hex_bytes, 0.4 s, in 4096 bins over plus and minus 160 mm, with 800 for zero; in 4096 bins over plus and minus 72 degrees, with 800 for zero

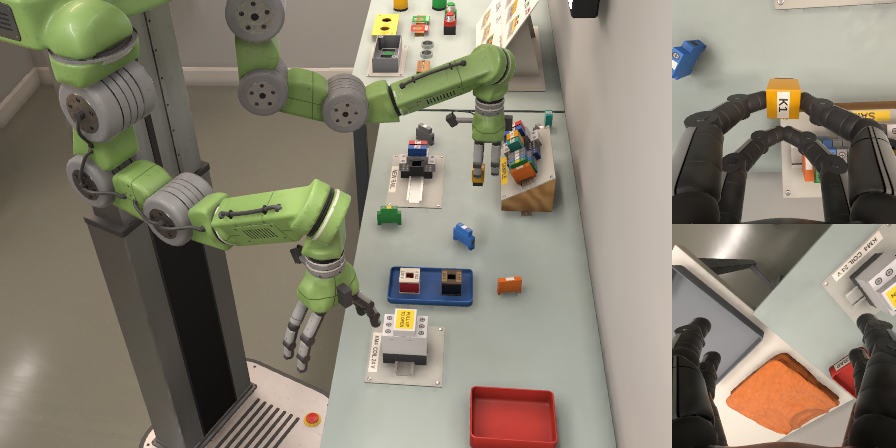R -69 949 921, 0 100 0, 79 0 61, 126, tips 18 -74 147, 18 74 147, -18 74 147, -18 -74 147. L 264 1033 1489, 1 100 -1, 21 1 98, 21, tips 18 18 146, 18 -19 146, -18 -5 146, -18 5 146. Base. Camera 1142, -4 62 79, 100 7 0

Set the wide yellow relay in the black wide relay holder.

800800800800800800000800800800800800800800800800800800800B409588297F9814BBDF2C800800800800800800800800800800800800800800800
